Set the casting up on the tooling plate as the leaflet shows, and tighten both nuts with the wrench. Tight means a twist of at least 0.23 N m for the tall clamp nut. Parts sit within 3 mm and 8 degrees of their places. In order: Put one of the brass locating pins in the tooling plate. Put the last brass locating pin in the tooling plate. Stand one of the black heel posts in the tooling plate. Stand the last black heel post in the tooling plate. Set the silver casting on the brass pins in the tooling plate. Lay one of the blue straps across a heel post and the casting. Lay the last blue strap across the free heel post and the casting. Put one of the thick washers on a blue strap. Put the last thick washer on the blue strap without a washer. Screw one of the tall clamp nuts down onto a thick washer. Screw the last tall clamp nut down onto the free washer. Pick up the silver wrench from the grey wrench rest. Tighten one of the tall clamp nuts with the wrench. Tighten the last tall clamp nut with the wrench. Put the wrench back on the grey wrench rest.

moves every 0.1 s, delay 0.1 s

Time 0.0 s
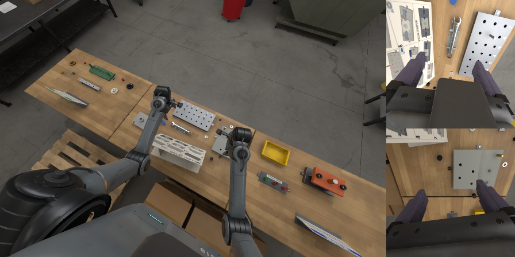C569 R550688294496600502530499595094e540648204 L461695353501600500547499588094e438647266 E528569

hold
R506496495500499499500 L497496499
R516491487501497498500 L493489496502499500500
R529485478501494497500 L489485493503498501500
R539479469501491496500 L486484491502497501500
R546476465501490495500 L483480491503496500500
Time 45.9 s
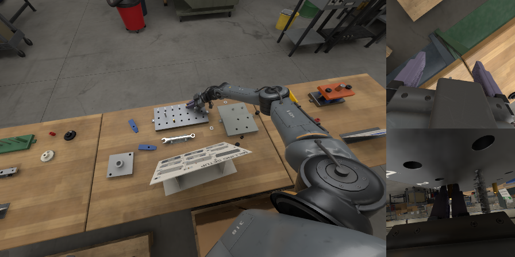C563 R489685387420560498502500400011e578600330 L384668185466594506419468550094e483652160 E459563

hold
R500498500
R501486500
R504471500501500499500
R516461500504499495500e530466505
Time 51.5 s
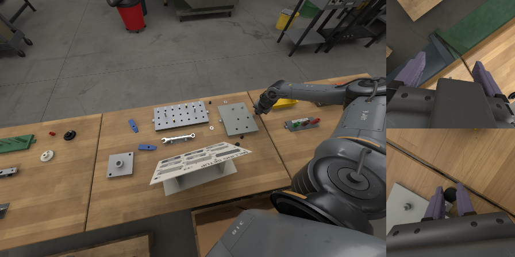C563 R613685378522593528578500437025e629571309 L384667185466594506419468550094e483652160 E459563

R491450503499495500500
R478452506499489500500
R464460509498482501500
R452475512498476501500
R445489514498473501500
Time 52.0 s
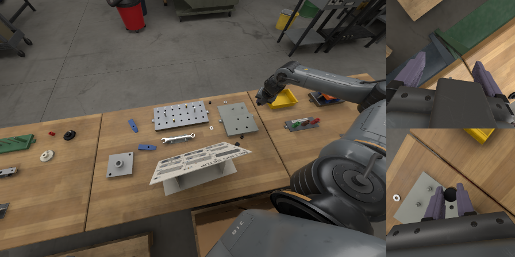C563 R604662380517594530587500451025e632569305 L384667185466594506419468550094e483652160 E459563

R442499515499471500500
R443504514501471500500
R448507512502474501500
R457509511502478501500
R469508508502484500500e487502512
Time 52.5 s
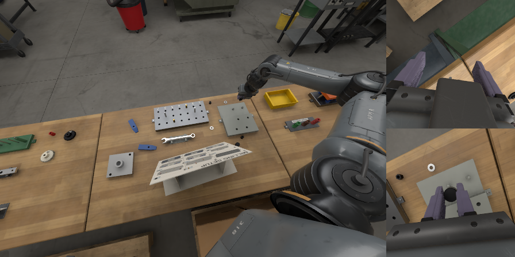C563 R573661388499594533600500502025e623571315 L384667185466594506419468550094e483652160 E459563

R480506505502489500500e491500508
R490503503e497500503
Re500500501
R500499499500500500500
R500499500
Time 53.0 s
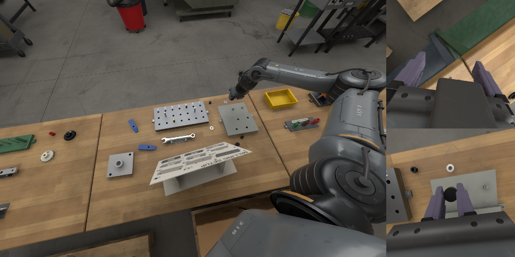C563 R563665390493593535598500520025e618572319 L384668185466594506419468550094e483652160 E459563

B500501500
B504506500
B511517500
B518530499
B524540499
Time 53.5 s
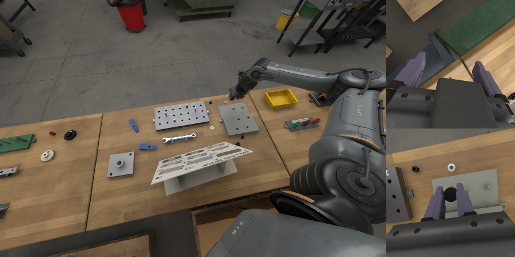C563 R564664390493593535598500520025e618572319 L385668185466594506419468549094e482652160 E459563

B528547499
B530550499
B530550499
B528547499
B525540499
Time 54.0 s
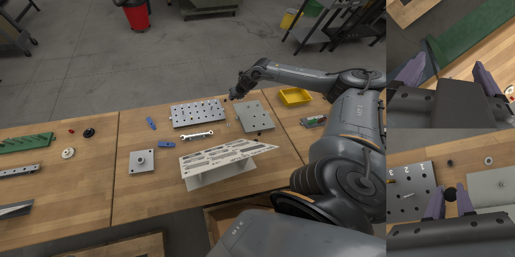C563 R563665390493593535598500520025e616572318 L384668185466594506419468550094e480652160 E459563

B520531499
B512521500
B505509500
hold
hold
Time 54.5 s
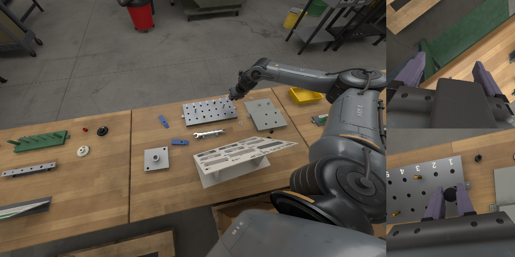C563 R563665390493593535598500520025e619572319 L384667185466594506419468550094e483652161 E459563

hold
hold
hold
hold
hold
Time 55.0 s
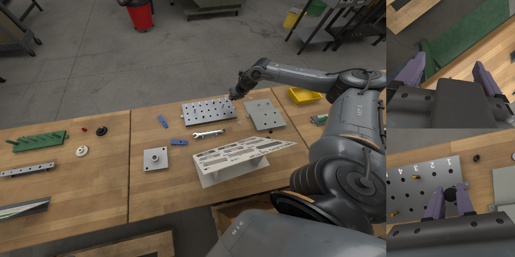C563 R563665390493593535598500520025e618572319 L384668185466594506419468550094e483652160 E459563

hold
R501512499
R501524499
R501529499
R500527500
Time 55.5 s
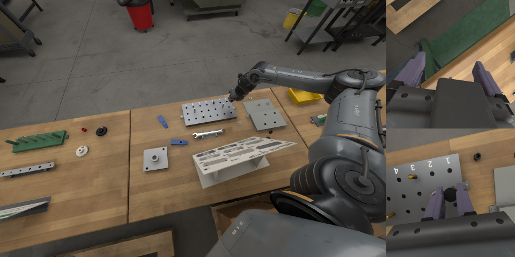C563 R564670390493593535598500520025e617573320 L384668185466594506419468550094e483652160 E459563

R500522500
R500515500
R501507500
hold
hold
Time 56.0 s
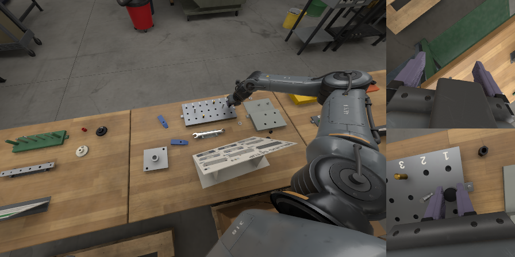C563 R564680390493593535598500520025e614576322 L384668185466594506419468550094e483652160 E459563

hold
R499500500
R499502500
R499504500
R500505500
R500505500
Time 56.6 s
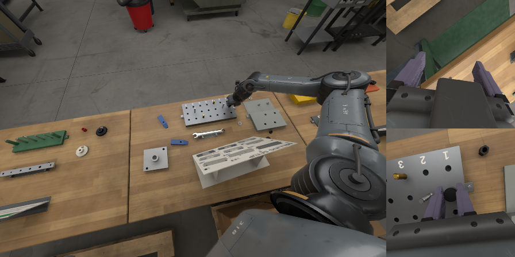C563 R563681390493593535598500520025e614576322 L384668185466594506419468550094e483652160 E459563

R500504500
R500505500
R500505500
R500505500
R500504500
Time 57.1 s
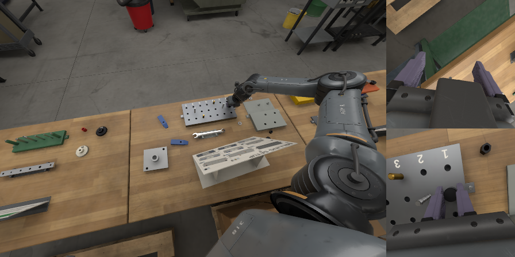C563 R563684390493593535598500520025e613577323 L384668185466594506419468550094e483652160 E459563

R500504500
hold
hold
R500501500500500500514
hold
hold
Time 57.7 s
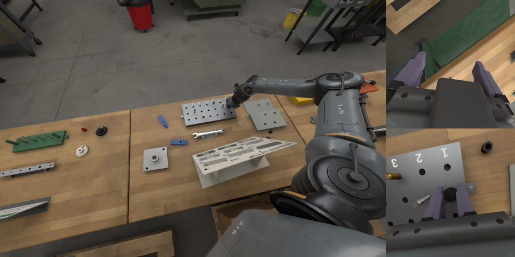C563 R563686390493593535598500520025e612578323 L384668185466594506419468550094e483652160 E459563

hold
hold
hold
R500497500
R501485500
R503472499500499500500
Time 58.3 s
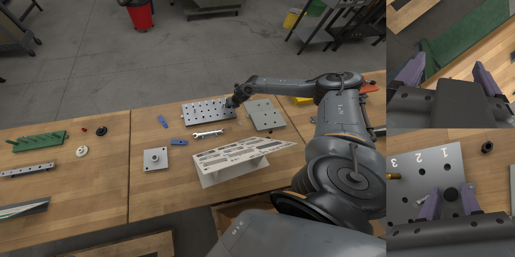C563 R563686390493593535598500520039e612577323 L384668185466594506419468550094e483652160 E459563

R512463492499495500500
R525461484498490499511
R538473476498485499500
R546489470497482499500
R549498467497480499500e534491461
